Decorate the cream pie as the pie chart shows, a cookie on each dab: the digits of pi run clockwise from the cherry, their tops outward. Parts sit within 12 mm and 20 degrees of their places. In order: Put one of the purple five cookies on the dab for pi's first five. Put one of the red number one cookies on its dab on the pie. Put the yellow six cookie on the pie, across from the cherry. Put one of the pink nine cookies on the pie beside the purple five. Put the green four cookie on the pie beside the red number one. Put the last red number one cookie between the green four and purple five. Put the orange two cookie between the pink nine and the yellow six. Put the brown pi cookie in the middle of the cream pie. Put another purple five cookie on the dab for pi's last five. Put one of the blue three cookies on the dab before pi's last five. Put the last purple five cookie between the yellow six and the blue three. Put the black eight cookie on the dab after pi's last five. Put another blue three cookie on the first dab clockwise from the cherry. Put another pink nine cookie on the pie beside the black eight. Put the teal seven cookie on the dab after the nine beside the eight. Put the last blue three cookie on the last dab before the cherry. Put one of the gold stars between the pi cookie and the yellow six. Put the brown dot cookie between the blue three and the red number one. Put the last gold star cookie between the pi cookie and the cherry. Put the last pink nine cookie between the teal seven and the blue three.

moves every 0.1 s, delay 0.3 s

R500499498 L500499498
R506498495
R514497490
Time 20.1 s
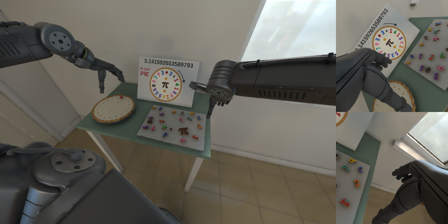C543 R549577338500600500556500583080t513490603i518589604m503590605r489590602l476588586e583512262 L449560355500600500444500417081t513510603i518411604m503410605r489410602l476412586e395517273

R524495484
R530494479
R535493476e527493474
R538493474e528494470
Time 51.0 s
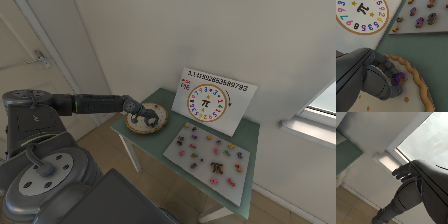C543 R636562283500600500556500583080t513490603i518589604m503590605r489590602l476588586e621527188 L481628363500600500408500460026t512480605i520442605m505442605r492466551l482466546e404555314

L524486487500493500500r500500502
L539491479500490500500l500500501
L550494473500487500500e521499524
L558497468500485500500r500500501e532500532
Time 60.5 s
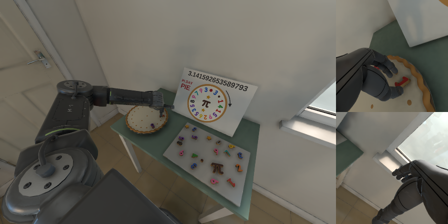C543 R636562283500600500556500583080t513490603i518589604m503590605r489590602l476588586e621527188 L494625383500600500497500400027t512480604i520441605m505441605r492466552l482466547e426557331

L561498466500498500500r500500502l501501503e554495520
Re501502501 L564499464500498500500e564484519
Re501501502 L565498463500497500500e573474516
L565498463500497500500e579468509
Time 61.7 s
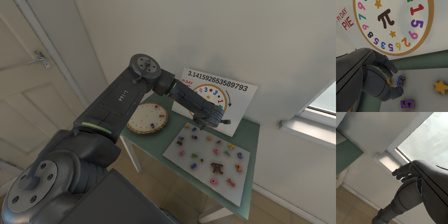C543 R636562283500600500556500583080t513490603i518589604m503590605r489590602l476588586e621527188 L551622352499600500505500400027t512480604i520441605m505441605r492466556l482467550e486540336

L556512468500498499500e546541469
Re500499502 L546521473500498499500e537547470
L530525482e526542476
L516524490501499499500e517532482
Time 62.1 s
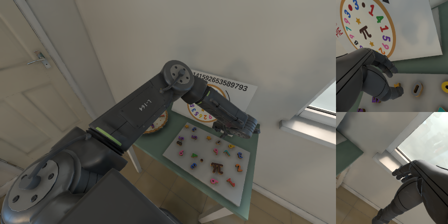C543 R636562283500600500556500583080t513490603i518589604m503590605r489590602l476588586e621527188 L573622340499600500508500400027t512480604i520441605m505441605r492466556l482467550e509542325

L505516496e507520491
L500508499e504512496
L499502499500500500500
L499500500
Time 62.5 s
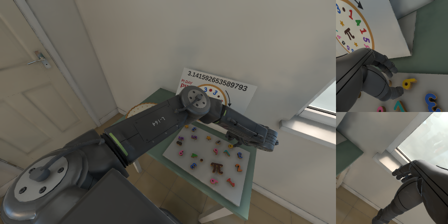C543 R635562283500600500556500583080t513490603i518589604m503590605r489590602l476588586e620527188 L587631333499600500511500401027t512480604i520441605m505441605r492466556l482467550e519557316

hold
hold
L498505500
L498510501500500499500
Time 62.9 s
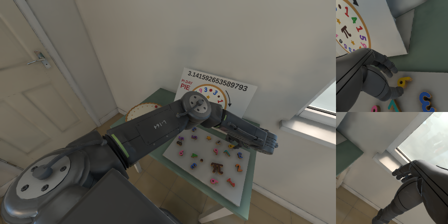C543 R635562283500600500556500583080t513490603i518589604m503590605r489590602l476588586e621527188 L587632332500600500511500401027t512480604i520441605m505441605r492466556l482467550e520558315

L498513501e500515498
L498512500e499516498
L498509500e499514498
L498506500e500510498
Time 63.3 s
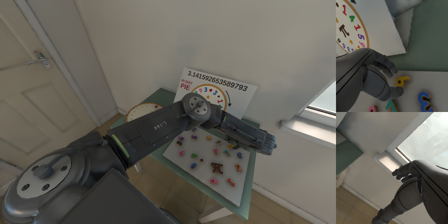C543 R635562283500600500556500583080t513490603i518589604m503590605r489590602l476588586e620527188 L587635333500600500511500401027t512480604i520441605m505441605r492466556l482467550e520560315

L499503500
hold
hold
hold
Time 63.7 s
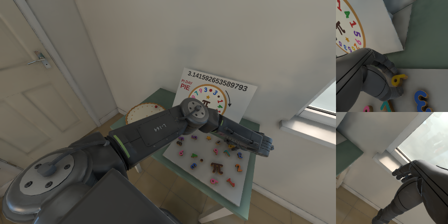C543 R635562283500600500556500583080t513490603i518589604m503590605r489590602l476588586e620527188 L587638333500600500511500401027t512480604i520441605m505441605r492466556l482467550e519564315

hold
hold
L497499500
hold
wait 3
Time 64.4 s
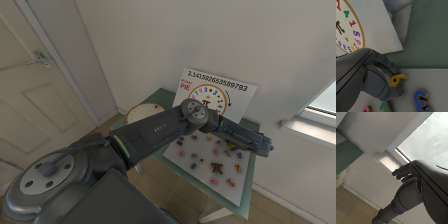C543 R635562283500600500556500583080t513490603i518589604m503590605r489590602l476588586e620527188 L587638333500600500511500401027t512480604i520441605m505441605r492466556l482467550e519565315

Lt500495500i500505500m500505500
hold
Lt500495500i500505500m500505500
Lt500496500i500505500m500505500
Lt500499500i500501500m500501500
Lt500496499i499503499m500502499r500500498l500500499
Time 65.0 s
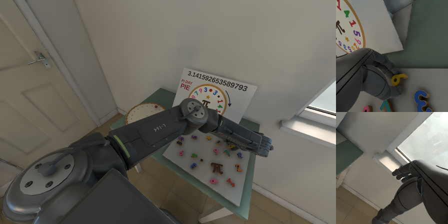C543 R635562283500600500556500583080t513490603i518589604m503590605r489590602l476588586e620527188 L587638333500600500511500401021t513477604i520444605m505444605r492466556l482467550e519565315

L497495500500501500500i499502499l500500498
L494486501500502500500t501494499i500504499m500503499r500500497e496487507
L484479504500508500500t501495499l500500498e485477520
L468475508500516500500r500500498e470461533
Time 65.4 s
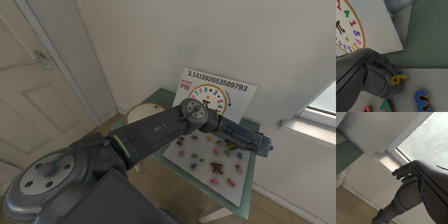C543 R635562283500600500556500583080t513490603i518589604m503590605r489590602l476588586e621527188 L587638333500600500511500401016t512476605i520446606m505447605r492466556l482467550e519565315

Re500500501 L450479513500525500500r500500498l500499498e450458544
L434487516500532500500t501494498i499503499e434461546
L425494518500536501500m500503499r500499498e420468543
L421498517499537501500l500500499e409481537
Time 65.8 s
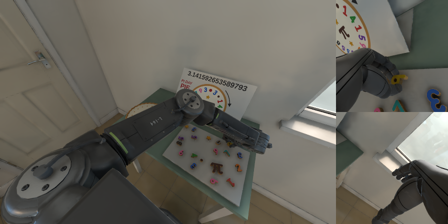C543 R635562283500600500556500583080t513490603i518589604m503590605r489590602l476588586e620527188 L580631335500600501498501400015t512475605i521447605m505448605r492466552l482467547e509553326

L421499517498538501500t501494499e394499530
L421497517499538501500e384509519
L421493517499538500500e380514504
L421489518500537500500e385510488
